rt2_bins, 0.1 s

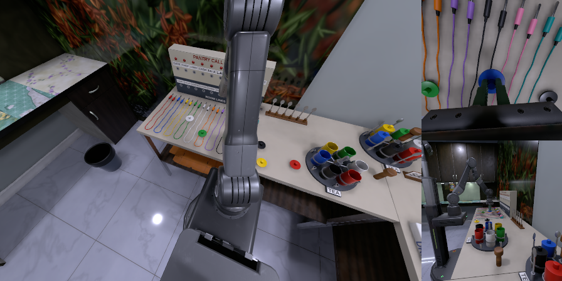R 465 104 80, 0 0 -100, 31 -95 0, 14. Base. Camera -102 27 699, 53 21 -82, 37 -93 0

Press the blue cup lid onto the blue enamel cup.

0 126 110 130 128 128 128 235 128 128 128
